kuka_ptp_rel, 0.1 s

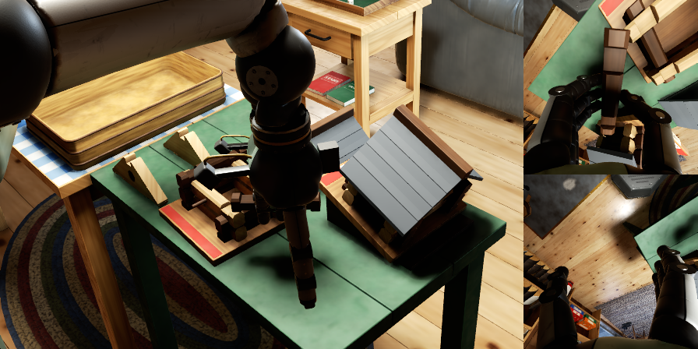R joints 136 51 -132 118 -75 23 59, 466 -304 1160, 0 0 -100, 0 100 0, 126, tips 0 -75 145, 23 74 147, 0 74 147, -23 74 147. L joints 87 23 -108 97 -71 -4 58, 498 93 939, 0 0 -100, 27 96 0, 21, tips 0 20 144, 23 -19 147, 0 -19 146, -23 -19 146. Torso joints 851. Base. Camera 385 -899 1680, 8 82 -57, 98 -16 -10

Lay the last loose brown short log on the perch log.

R: PTP_REL {A1 0.43, A2 -0.07, A3 0.14, A4 -0.08, A5 -0.35, A6 0.48, A7 -0.09}
L: PTP_REL {A1 0.17, A2 1.81, A3 0.46, A4 2.19, A5 -0.52, A6 -0.55, A7 4.31}
L: GRIP(6.2)
SET_torso({t1 -3.8})
